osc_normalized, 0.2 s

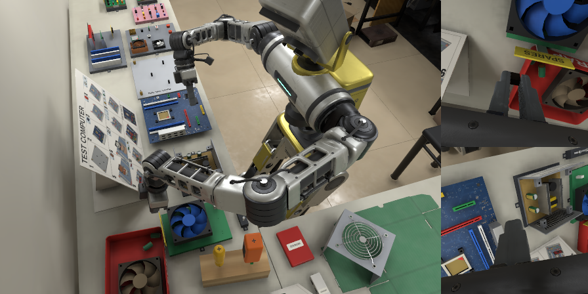R 311 -243 169, 5 50 -87, 9 86 50, 0. L 550 74 126, 21 -4 -98, 11 99 -2, 13. Base. Camera 539 559 996, -23 -56 -80, -92 39 -1

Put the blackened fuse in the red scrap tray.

[0.000, 0.000, 0.000, 0.000, 0.000, 0.000, 1.00, 0.267, 0.116, -0.039, -0.011, -0.080, -0.001, 0.99, 0.000, 0.000, 0.000]
